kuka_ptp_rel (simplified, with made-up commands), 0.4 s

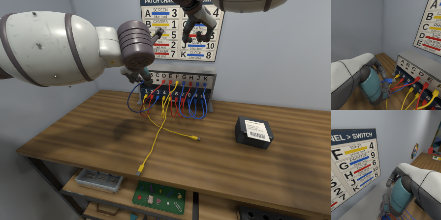R joints 159 31 -108 88 -110 96 -40, 909 -193 371, 54 9 -84, 17 -98 1, 14, tips 24 34 133, 26 82 135, 9 55 92. L joints 139 35 -92 112 -127 94 -41, 813 39 228, 44 -34 -83, -61 -79 0, 1, tips 25 -41 133, 28 -70 136, 9 -55 78. Torso joints 286. Base. Head -5 34. Camera 264 -8 454, 83 -7 -56, -9 -100 0

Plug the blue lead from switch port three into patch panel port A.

R: GRIP(14.6)
L: PTP_REL {A1 -1.59, A2 -6.20, A3 -1.24, A4 -10.86, A5 0.12, A6 8.12, A7 8.61}
L: GRIP(0.0)
